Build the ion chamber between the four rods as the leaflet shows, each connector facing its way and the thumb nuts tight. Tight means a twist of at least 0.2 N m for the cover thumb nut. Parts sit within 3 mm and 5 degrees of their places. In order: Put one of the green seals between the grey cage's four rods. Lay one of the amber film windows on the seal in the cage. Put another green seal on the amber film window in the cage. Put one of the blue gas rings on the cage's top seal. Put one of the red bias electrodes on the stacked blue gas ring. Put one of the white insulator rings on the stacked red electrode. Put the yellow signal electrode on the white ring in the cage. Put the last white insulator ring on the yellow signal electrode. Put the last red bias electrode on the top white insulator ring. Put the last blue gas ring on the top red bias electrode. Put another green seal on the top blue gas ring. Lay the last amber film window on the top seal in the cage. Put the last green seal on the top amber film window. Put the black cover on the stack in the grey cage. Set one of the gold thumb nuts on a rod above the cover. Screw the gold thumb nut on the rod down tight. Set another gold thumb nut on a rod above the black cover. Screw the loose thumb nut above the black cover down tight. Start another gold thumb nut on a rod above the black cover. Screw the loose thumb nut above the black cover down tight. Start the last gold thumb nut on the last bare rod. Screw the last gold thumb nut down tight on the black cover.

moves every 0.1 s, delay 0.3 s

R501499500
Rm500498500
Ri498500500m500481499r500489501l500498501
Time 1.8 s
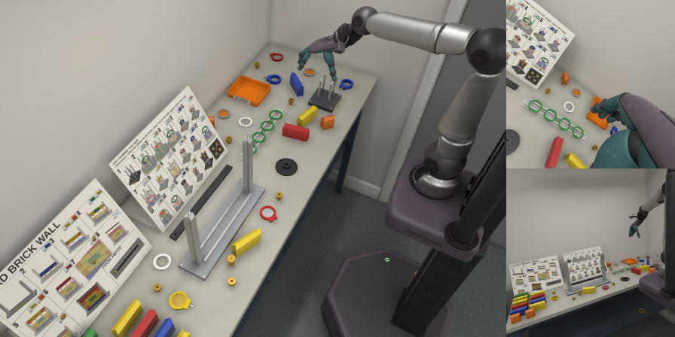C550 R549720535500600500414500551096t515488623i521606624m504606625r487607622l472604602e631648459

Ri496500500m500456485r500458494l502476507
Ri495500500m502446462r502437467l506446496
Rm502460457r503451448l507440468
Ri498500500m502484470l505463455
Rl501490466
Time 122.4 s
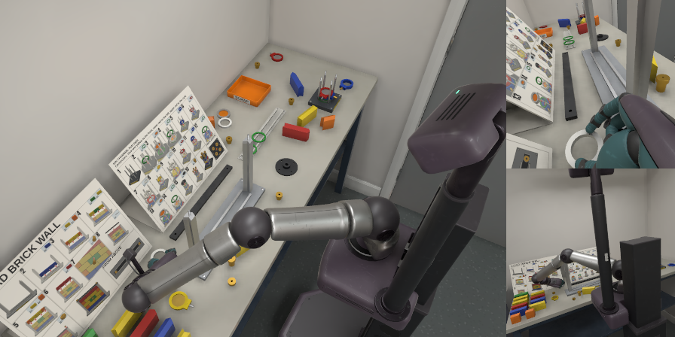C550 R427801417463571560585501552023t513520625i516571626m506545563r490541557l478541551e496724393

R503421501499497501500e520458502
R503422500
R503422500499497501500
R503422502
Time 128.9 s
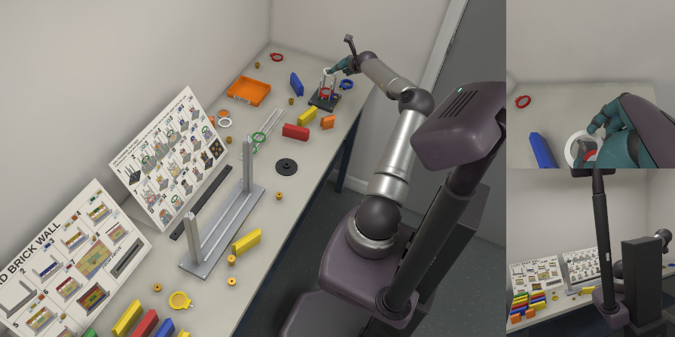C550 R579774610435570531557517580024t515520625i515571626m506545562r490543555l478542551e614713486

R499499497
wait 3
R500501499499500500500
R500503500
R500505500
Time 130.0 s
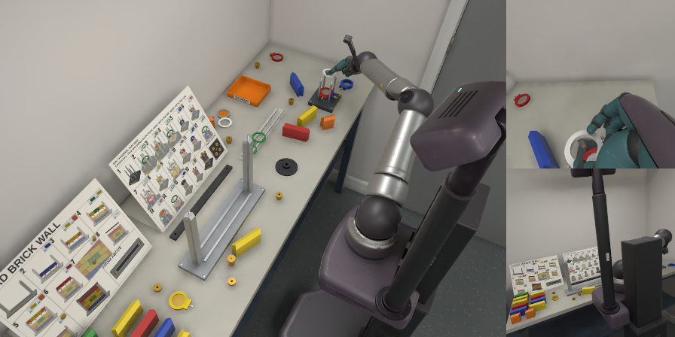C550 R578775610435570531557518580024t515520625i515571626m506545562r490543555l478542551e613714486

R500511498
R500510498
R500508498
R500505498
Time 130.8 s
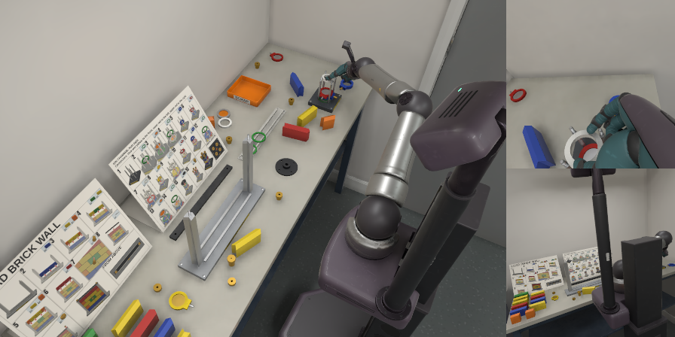C550 R578782610435570530557519580024t515520625i515571626m506545562r490543555l478542551e614716487

R501500500
R500502499
R500503498501500500500
R499503497503500498500
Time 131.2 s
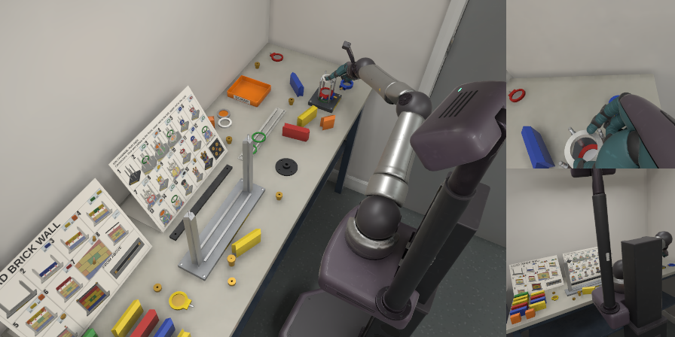C550 R578782610435570530557519580024t515520625i515571626m506545562r490543555l478542551e614717488

R499503496505500497500
R498503496508500494500
R498505495510500493500
R498506496510500493500
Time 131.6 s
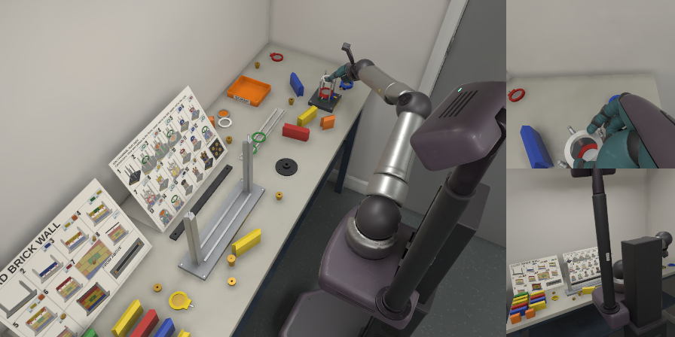C550 R578783610436570531557517580024t515520625i515571626m506545562r490543555l478542551e614718488

R498508496508500495500
R500512497505500497500
R500518498
R500522498
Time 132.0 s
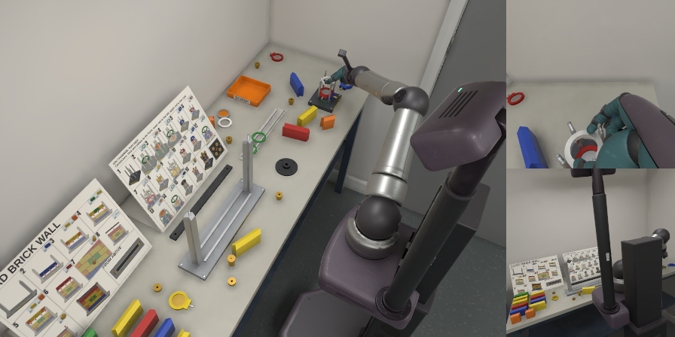C550 R578785610441571538558505581024t515520625i515571626m506545562r490543555l478542551e610713487

R500525498
R499524498t501518496i502482495
R500520498t502522495i503479494
R500513498t502525494i503476493
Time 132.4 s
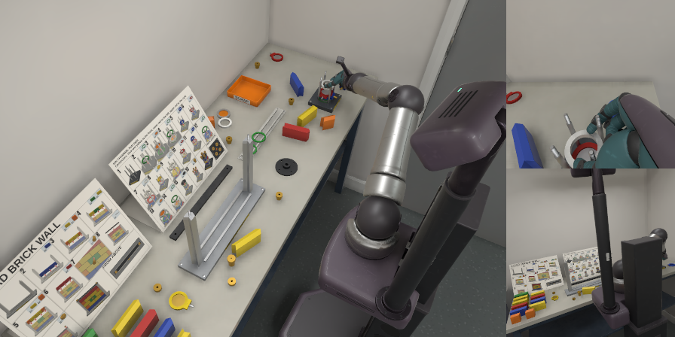C550 R578791610442571540558502581024t515520625i515571625m506545562r490543555l478542551e607712489

Rt502528492i503473491
Rt503531490i504470489
Rt503532490i505469489
hold
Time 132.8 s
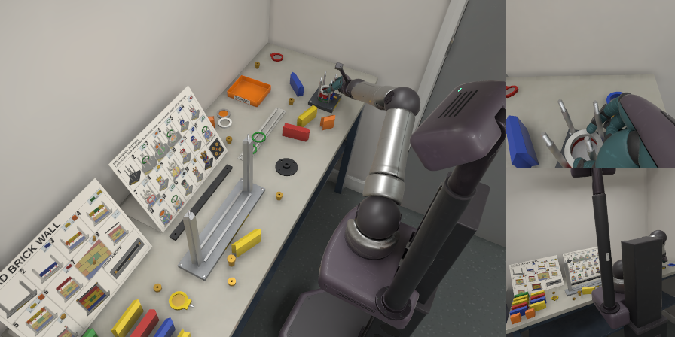C550 R578797609442571540558502581023t515520625i515571626m506545562r490543555l478542551e605715490

hold
Rt502531491
Rt501523494i504478493m500499503r500499502l500499501
Rt500507498i502495498m500499506r500498506l501498505
Rt500495500i501507500m500498508r500499506l501497506
R500499499t500493500i500508500m500500506r500498508l500499505
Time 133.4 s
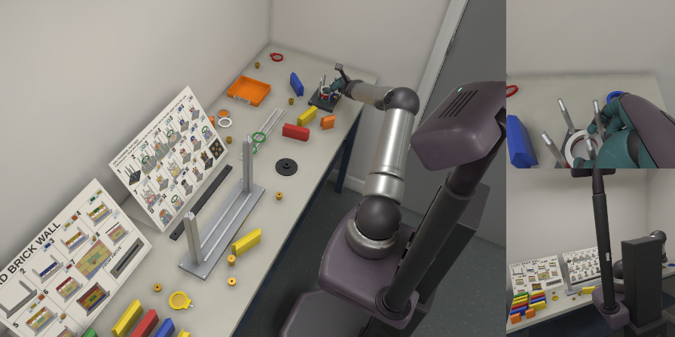C550 R578797610442571540558501581023t515520625i514571625m506545562r490543555l478542551e605716491

Rt500492500i500509500m500500506r500499505
Rt500496500i500504500r500499503l500500502
Rt500499500i500501500r500500501
R500497499i500499500l501500502
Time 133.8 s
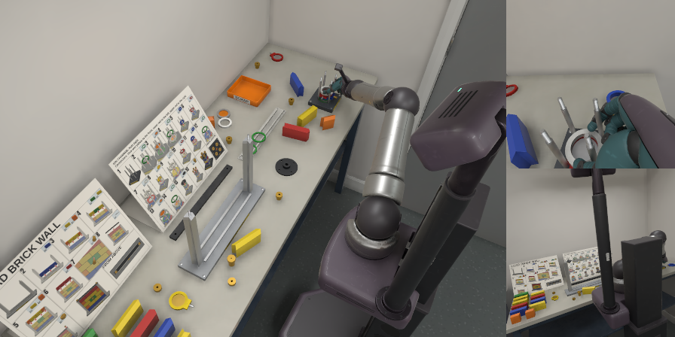C550 R578798609442571540558502581028t515518625i515576625m506544570r490541563l479539556e605716491

R500487499
R500474499
R500462498501500500500e505481491
R500455498e506479489
